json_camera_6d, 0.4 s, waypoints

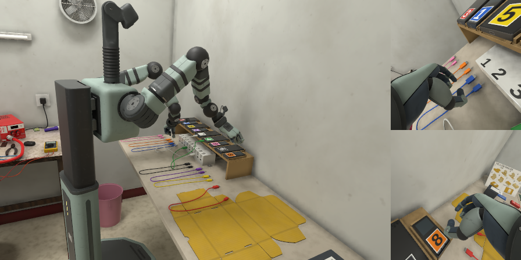R 196 58 1221, 31 74 60, 66 29 -69, 14, tips 14 21 90, 15 58 92, 5 37 62, -8 34 55. L -148 44 1585, 6 91 41, 54 32 -78, 11, tips 15 -23 90, 14 -56 91, 6 -36 62, -8 -34 55. Base. Camera 647, 8 -94 -33
{"right": {"position": [0.196, 0.058, 1.221], "rotation": [0.688, -0.610, 0.393, 0.657, 0.295, -0.693], "gripper": 0.014, "thumb": [0.014, 0.021, 0.090], "index": [0.015, 0.058, 0.092], "middle": [0.005, 0.037, 0.062], "ring": [-0.008, 0.034, 0.055]}, "left": {"position": [-0.148, 0.044, 1.585], "rotation": [0.841, -0.271, 0.469, 0.538, 0.316, -0.782], "gripper": 0.011, "thumb": [0.015, -0.023, 0.090], "index": [0.014, -0.056, 0.091], "middle": [0.006, -0.036, 0.062], "ring": [-0.008, -0.034, 0.055]}, "base": [0.000, 0.000, 0.000]}

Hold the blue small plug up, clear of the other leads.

{"right": {"position": [0.196, 0.058, 1.221], "rotation": [0.689, -0.609, 0.393, 0.657, 0.295, -0.693], "gripper": 0.014, "thumb": [0.014, 0.020, 0.090], "index": [0.015, 0.058, 0.092], "middle": [0.005, 0.037, 0.062], "ring": [-0.008, 0.034, 0.055]}, "left": {"position": [-0.152, 0.086, 1.599], "rotation": [0.840, -0.274, 0.469, 0.539, 0.316, -0.781], "gripper": 0.011, "thumb": [0.015, -0.023, 0.090], "index": [0.014, -0.056, 0.091], "middle": [0.006, -0.036, 0.062], "ring": [-0.008, -0.033, 0.055]}, "base": [0.000, 0.000, 0.000]}
